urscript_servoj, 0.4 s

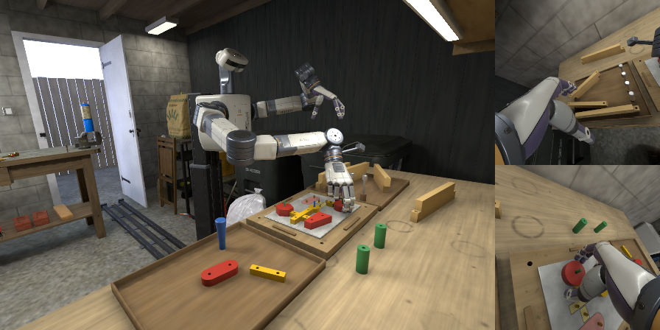R joints 70 38 -75 84 39 -101 104, 639 -298 51, 0 1 -100, 43 -90 -1, 67, tips 15 5 124, 24 87 125, 7 87 125, -10 40 60, -22 40 55. L joints 97 25 -68 107 66 -105 73, 528 46 314, 0 0 -100, -100 0 0, 96, tips 15 12 123, 21 -106 124, 4 -106 125, -13 -107 122, -28 -104 102. Torso joints 688. Base. Camera 695 -1107 384, -43 87 -24, 90 44 -4
servoj([1.2205, 0.6635, -1.3025, 1.4658, 0.6749, -1.7644, 1.8185]) # right
rq_move(77) # right
set_thumb([0.015, 0.005, 0.124]) # right
set_index([0.024, 0.087, 0.125]) # right
set_middle([0.007, 0.087, 0.125]) # right
set_ring([-0.010, 0.040, 0.060]) # right
set_little([-0.022, 0.040, 0.055]) # right
servoj([1.6983, 0.4429, -1.1843, 1.8660, 1.1557, -1.8292, 1.2773]) # left
rq_move(0) # left
set_thumb([0.015, 0.012, 0.123]) # left
set_index([0.021, -0.106, 0.124]) # left
set_middle([0.004, -0.106, 0.125]) # left
set_ring([-0.013, -0.107, 0.122]) # left
set_little([-0.028, -0.104, 0.102]) # left
set_torso([0.688])
set_base([0.000, 0.000, 0.0000])

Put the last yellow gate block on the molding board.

servoj([1.2514, 0.6686, -1.2989, 1.4789, 0.6946, -1.7910, 1.8089]) # right
rq_move(80) # right
set_thumb([0.016, 0.006, 0.124]) # right
set_ring([-0.010, 0.040, 0.064]) # right
set_little([-0.021, 0.039, 0.059]) # right
servoj([1.6969, 0.4433, -1.1853, 1.8672, 1.1545, -1.8282, 1.2781]) # left
